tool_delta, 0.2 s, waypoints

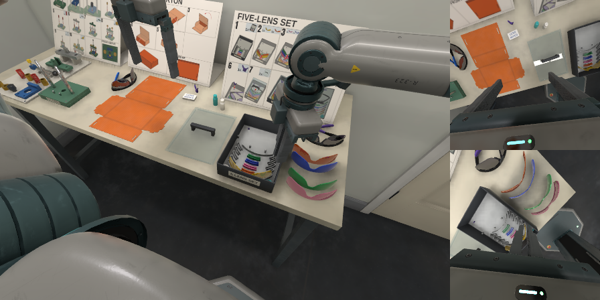R 139 419 330, -1 100 0, 13 0 -99, 11. L -192 304 551, 0 100 0, 85 0 -52, 128. Base. Camera 524, 0 77 64, 100 0 0

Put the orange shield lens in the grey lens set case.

R566489501500500508503 L501501500500500500500 B500500500
